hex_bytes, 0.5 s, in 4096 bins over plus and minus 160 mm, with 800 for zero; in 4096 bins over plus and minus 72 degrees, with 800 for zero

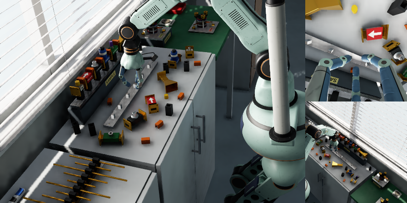R -154 903 1404, -5 100 2, -44 0 -90, 31, tips 0 -23 146, 21 12 147, -20 11 147. Base. Camera 1002, -5 58 81, 100 9 0

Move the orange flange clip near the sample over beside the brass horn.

3B6AB29DC7E17EC5D7C9E800800800800800800800800800800800800
